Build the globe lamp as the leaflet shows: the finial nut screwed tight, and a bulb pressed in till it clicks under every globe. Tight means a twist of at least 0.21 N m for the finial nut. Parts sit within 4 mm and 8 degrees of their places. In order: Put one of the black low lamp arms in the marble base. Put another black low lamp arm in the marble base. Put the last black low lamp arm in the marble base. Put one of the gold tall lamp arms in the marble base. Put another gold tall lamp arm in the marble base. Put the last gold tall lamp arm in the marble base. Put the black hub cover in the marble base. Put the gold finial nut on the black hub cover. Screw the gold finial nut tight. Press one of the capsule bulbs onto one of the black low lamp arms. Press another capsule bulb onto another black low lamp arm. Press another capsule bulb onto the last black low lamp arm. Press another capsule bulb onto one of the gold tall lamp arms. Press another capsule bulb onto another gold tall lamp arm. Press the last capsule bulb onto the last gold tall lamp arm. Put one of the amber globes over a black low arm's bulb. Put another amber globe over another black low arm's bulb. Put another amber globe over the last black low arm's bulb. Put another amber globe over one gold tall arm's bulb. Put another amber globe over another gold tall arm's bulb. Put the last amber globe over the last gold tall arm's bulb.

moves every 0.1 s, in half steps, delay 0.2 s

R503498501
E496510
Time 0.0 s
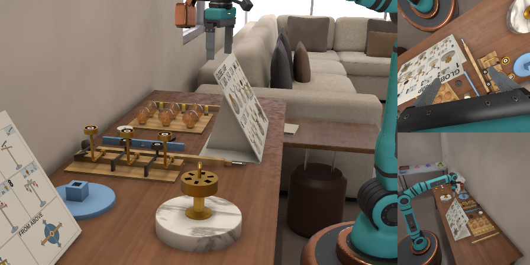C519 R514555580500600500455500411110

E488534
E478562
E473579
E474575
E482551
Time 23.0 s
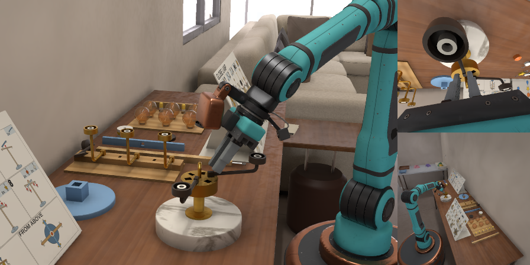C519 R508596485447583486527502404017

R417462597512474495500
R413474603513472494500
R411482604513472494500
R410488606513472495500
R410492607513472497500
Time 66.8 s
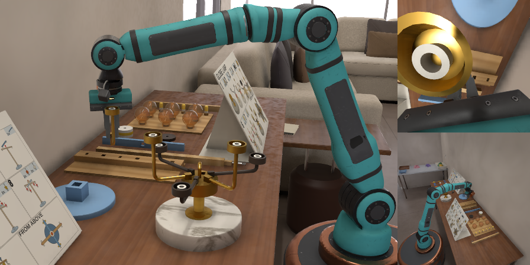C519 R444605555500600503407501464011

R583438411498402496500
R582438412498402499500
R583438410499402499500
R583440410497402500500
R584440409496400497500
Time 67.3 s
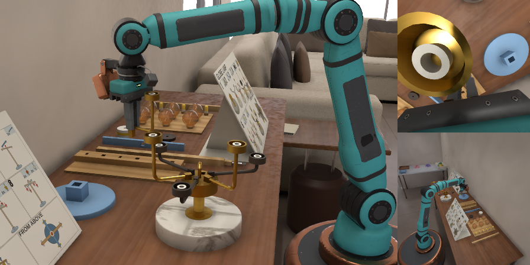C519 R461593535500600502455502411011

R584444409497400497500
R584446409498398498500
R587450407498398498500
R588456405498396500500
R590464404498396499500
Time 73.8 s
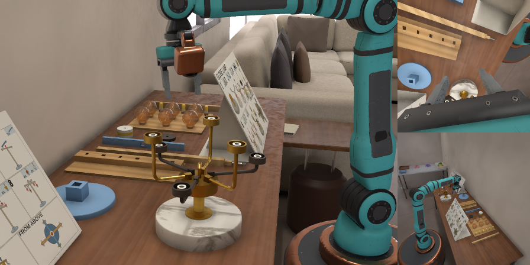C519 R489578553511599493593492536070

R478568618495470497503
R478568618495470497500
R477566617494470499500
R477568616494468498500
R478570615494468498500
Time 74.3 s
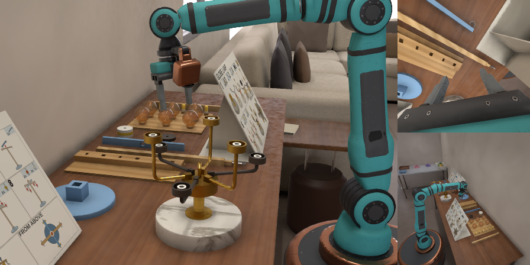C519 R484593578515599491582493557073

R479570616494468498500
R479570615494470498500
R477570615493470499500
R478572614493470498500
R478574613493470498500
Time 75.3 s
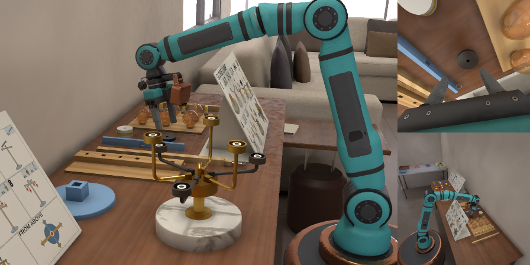C519 R474623625522597487550500586073

hold
hold
hold
hold
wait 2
R500498500
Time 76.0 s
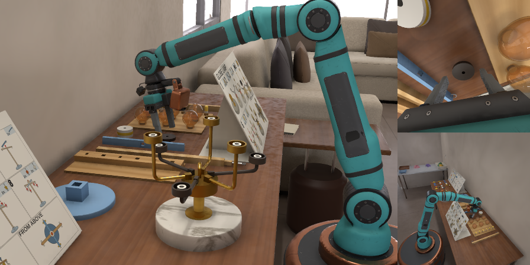C519 R473626628522597488548500588073

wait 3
R507512496500498500500
R511526494
R512532493
R510528497
R508518498
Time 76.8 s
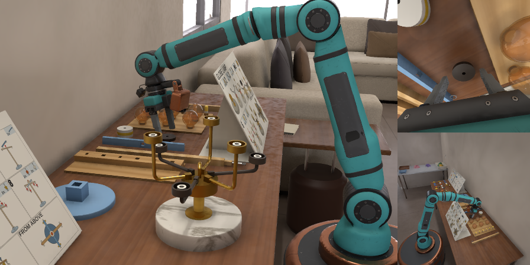C519 R474629627522597488547500588073

hold
hold
R502498499500500500467
hold
hold
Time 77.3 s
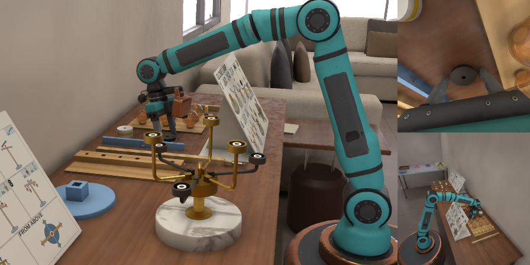C519 R475633627522597488547500588073

hold
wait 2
R503472494
R506446481
R510420451
R516410423
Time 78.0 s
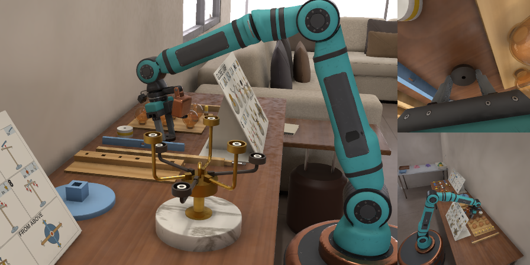C519 R475631626523597488547500588053

R519410401
R521414391
R522420386
R523424383
R524426380
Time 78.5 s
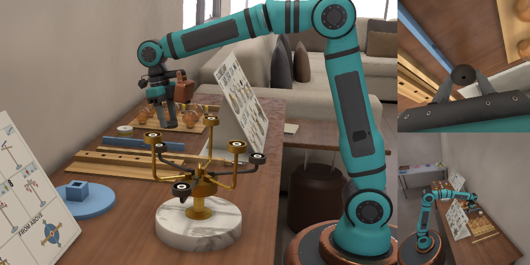C519 R478613608522597488547500588053

R524428380
R523430378
R525432378
R525432378
R525432378
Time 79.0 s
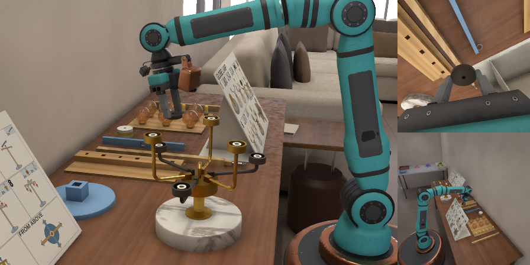C519 R482598582522597489547499588053

R525434378498494501500
R524438376498490501500
R525438376498484501500
R525438376500480500500
R526440374500476500500
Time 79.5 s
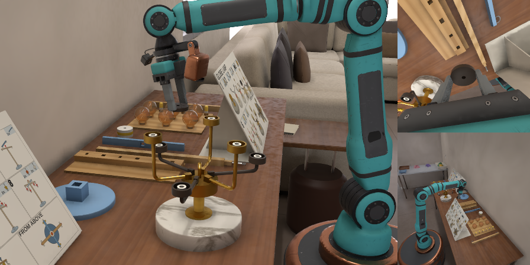C519 R487585556522597489544500590053

R527444372498476501500
R526448371498476501500
R527452372497476499500
R526458370497476499500
R525464366498476499500
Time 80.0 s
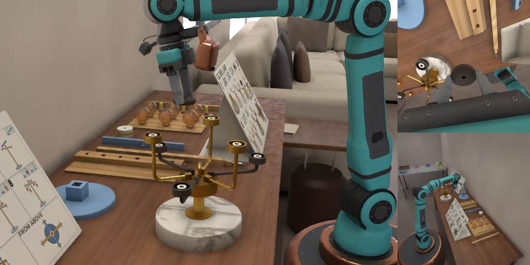C519 R492573529523597494528499596053

R527474364498476500500
R528488364500474500500
R527512368500476500500
R525536376498476498500
R521568398498482498500
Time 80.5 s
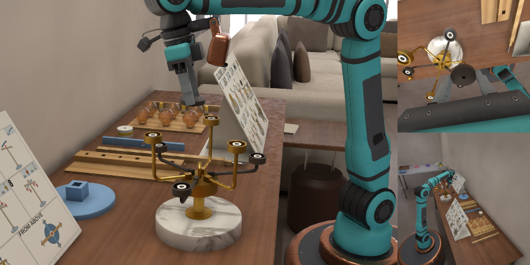C519 R498568500525597498510499599053

R516592421498486498500
R511594452498492500500
R506580476
R506548492
R504520498500498500500
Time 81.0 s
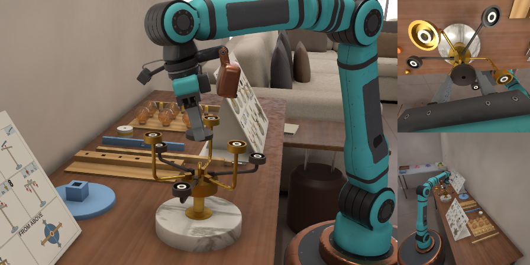C519 R501584482526597500499500600053

R502504500
hold
hold
hold
hold
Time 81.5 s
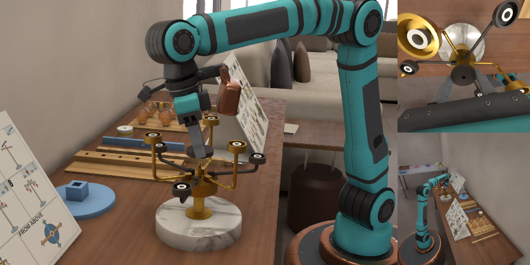C519 R501588481526597501498500600053

hold
R504496502
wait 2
R504512502
R504526502
R502532502
R502526502
R502524500
R504526500
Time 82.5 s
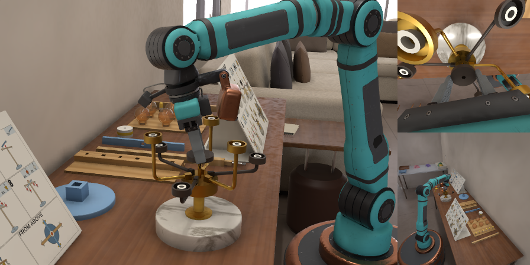C519 R501593481526597501498500600053

R504528500
R502526502
R502516502
hold
hold
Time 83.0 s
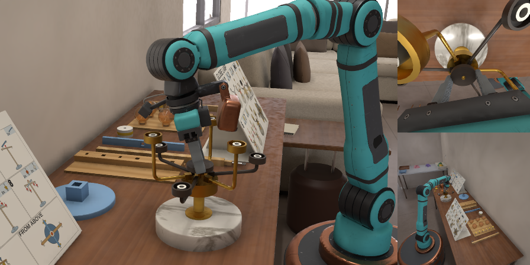C519 R501597481525597500498501600053

R502502502
R502488502
R502472502
R504456500500500502500
R504450502
R504454500
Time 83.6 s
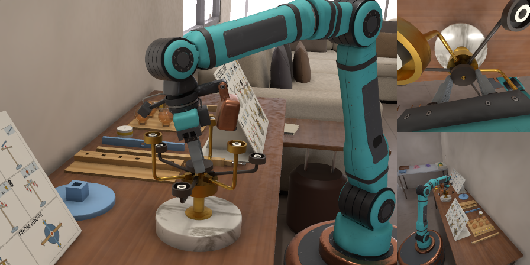C519 R501595481526597500498500600053

R502470500
hold
R502492502
hold
hold
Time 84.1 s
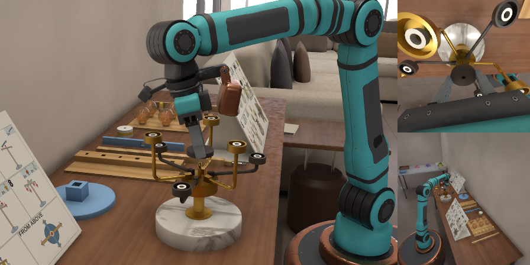C519 R501588481525597500498500600053

hold
R504512500
R504528498
R502532498
R502528500
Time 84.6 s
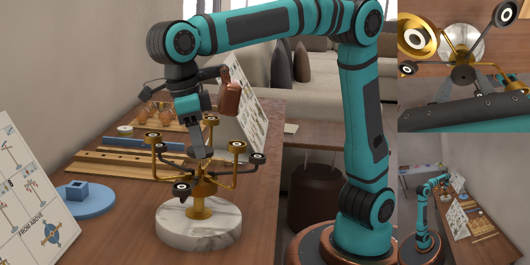C519 R501590481525597500498500600053

R502524502
R502526502
R502526502
R502526500
hold
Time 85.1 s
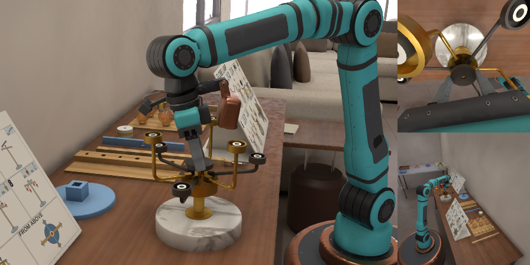C519 R501597481525597500498500600053

R504506500
hold
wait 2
R502498502500500500513
hold
hold
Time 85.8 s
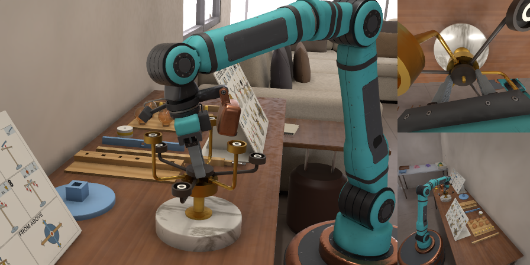C519 R501599481525597500498500600053

hold
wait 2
R500472500
R498444498
R500408492
R504384486500500502496
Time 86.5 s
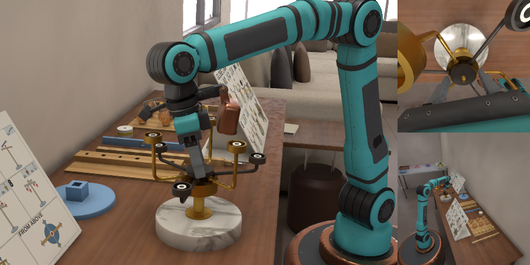C519 R501596481525597500498500600066

R509374468
R513378448500500504493
R519404418500498508500
R526434394500498510494
R530474379500498512500
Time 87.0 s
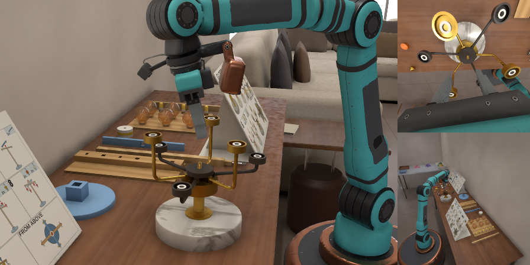C519 R502572473523597500498500600055

R531508373500498512494
R531536373498498510500
R530552377498498510500
R528564381498498510500
R528570383498498512500
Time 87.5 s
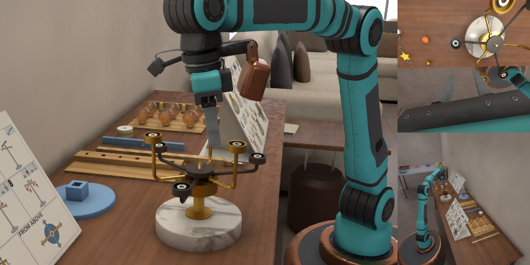C519 R508574447515599501497500600043

R528576385498498510500
R529578389500498510500
R527582391500498510500
R525586395500498510500
R525592401498498510500
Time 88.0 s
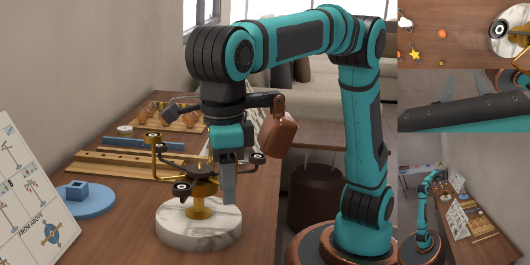C519 R513590422508600501495499600043

R523598409498498508500
R520606419498498508500
R516610433
R513598455500498504500
R510580475
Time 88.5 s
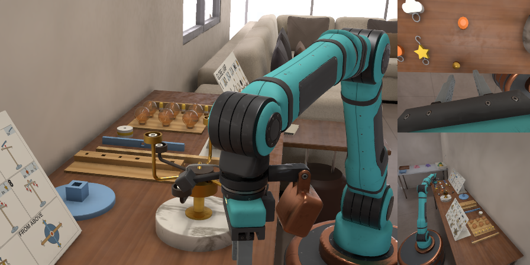C519 R517612403501600501494499600043

R507546490498500502500
R504520496498500502500
hold
hold
hold
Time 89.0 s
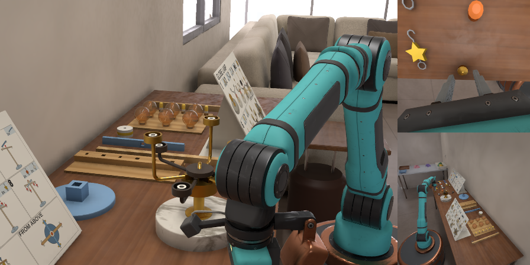C519 R518623399500600500494500600043

hold
R502516498
R502536498
R502548498
R502542498
R502526500
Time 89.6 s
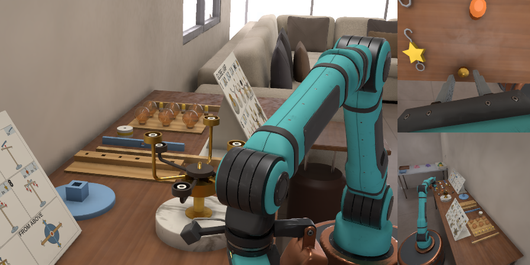C519 R518628399500600500493500600043

hold
hold
R502496500500500500467
hold
hold
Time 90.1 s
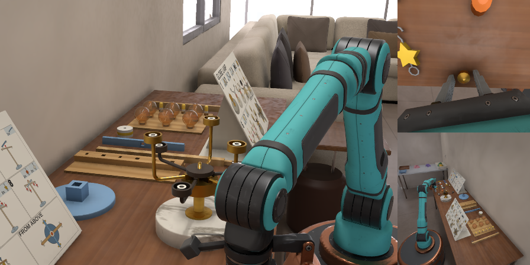C519 R518632399500600500493500600031

hold
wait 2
R502472504
R501442508
R498406524
R495388544
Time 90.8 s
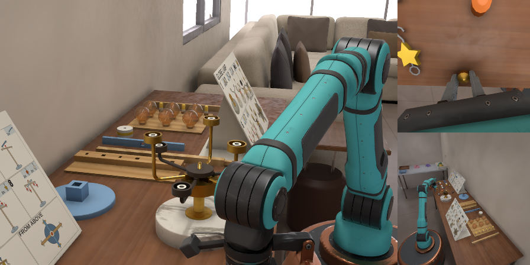C519 R518628399500600500493500600027

R488384565
R484388583
R481402599500498500500
R481412609
R478422617
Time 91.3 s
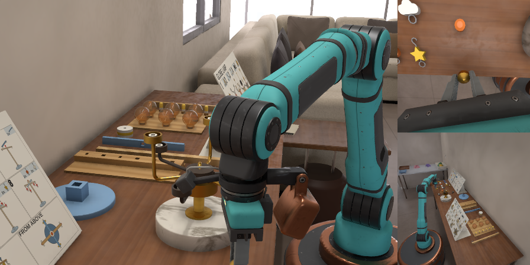C519 R515606413500600500493500600027

R477430623502498500500
R477438625
R476442627500498502500
R475446628500498502500
R477450632
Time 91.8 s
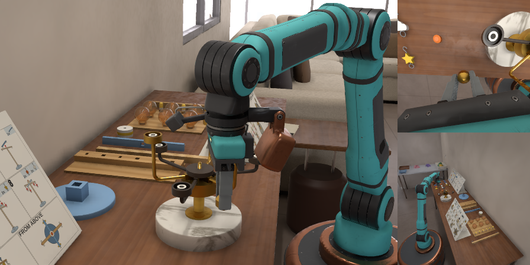C519 R509591439500600500491500600027

R476456632502498500500
R476462632502498500500
R475474634502496500500
R475488630
R481512603
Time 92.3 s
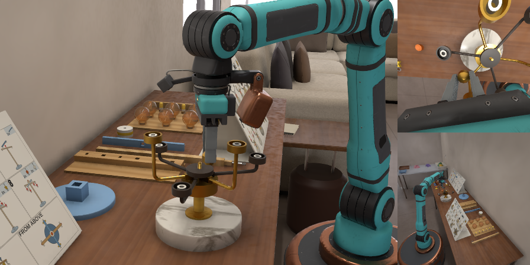C519 R504583467500600500490501599027

R489530567
R494528532
R500516514
hold
hold
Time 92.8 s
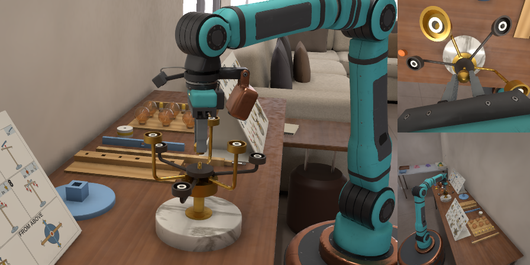C519 R501587481500600500489500599027

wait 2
E507498
E528491
E558481
E591470
E620460
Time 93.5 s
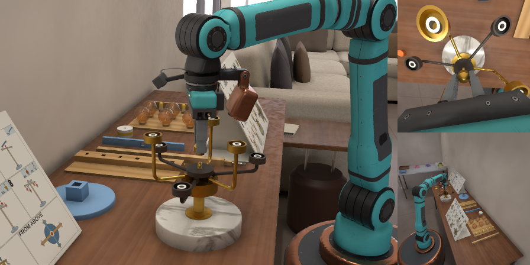C519 R501587481500600500489500599027

E640454
E649451
E645452
E630456
E604465
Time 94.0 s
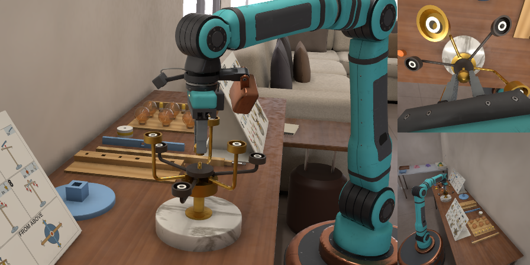C519 R501587481500600500489500599027

E571476
hold
hold
hold
hold
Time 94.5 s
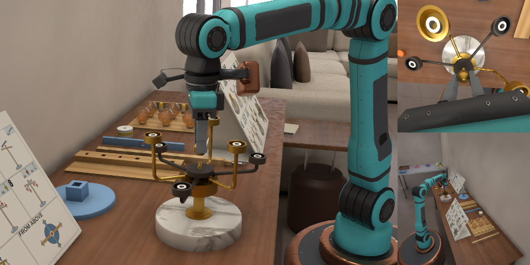C519 R501587481500600500489500599027

hold
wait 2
R502510500
R502522500
R502526500
R502520500
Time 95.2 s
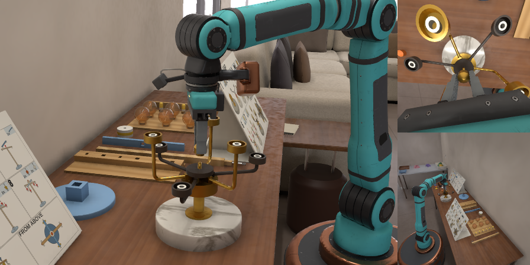C519 R501589481500600500489500599027

R502514500
R502512500
R502512500
R502510500
hold
